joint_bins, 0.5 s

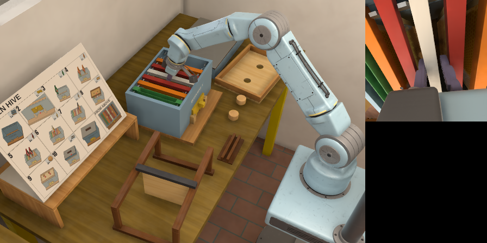R joints 16 44 14 80 -23 47 -17, 707 -72 153, 28 2 -96, 9 -100 0, 25. Torso joints 466. Camera 94 917 1125, 34 -61 -72, -87 -49 0

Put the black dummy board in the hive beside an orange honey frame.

127 120 129 123 127 143 123 90 128
